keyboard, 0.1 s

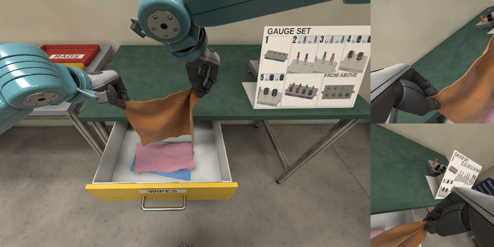R 34 251 331, -5 100 0, 75 4 66, 0, tips 14 46 124, 22 51 126, 4 46 122. L -169 295 330, 16 97 17, -4 17 -98, 0, tips 13 -44 124, 22 -50 126, 3 -47 125. Base. Head 0 49. Camera 1312, 0 75 66, 100 0 0

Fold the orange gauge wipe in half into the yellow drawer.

R> a1 f3 s1 q3 L> a4 r6 s1 k1 e2 j2
